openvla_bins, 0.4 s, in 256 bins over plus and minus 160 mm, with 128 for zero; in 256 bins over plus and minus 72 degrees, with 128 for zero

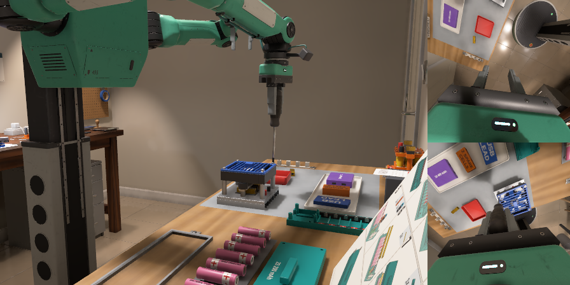R 168 -89 1000, -1 99 15, -59 12 -80, 29. L 95 -325 1241, 0 99 14, -98 -2 17, 45. Base. Camera 309, -1 -99 -15

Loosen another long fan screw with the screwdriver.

128 125 129 128 60 116 0 128 128 128 128 128 128 105 128 128 128
